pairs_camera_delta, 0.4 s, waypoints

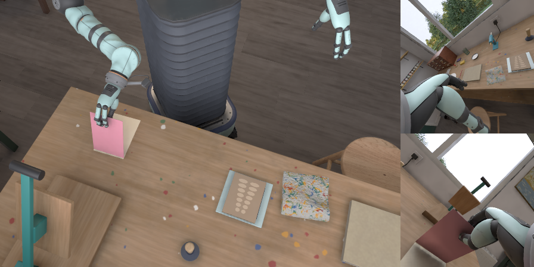R -279 -30 973, -21 85 48, -36 38 -85, 0, tips 14 35 102, 18 44 104, 4 46 105. L 312 -228 812, -1 46 89, -42 -81 41, 81, tips 13 10 103, 18 -89 104, 3 -89 105. Camera 968, 1 -46 -89

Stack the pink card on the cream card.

R: position x=+0 y=+3 z=+1 rotation rx=+0.0 ry=+0.7 rz=+0.8 grip=+1 thumb thumb_x=+0 thumb_y=-1 thumb_z=+0 index index_x=+0 index_y=+1 index_z=+0 middle middle_x=+0 middle_y=+1 middle_z=+0 | L: position x=+0 y=+0 z=+0
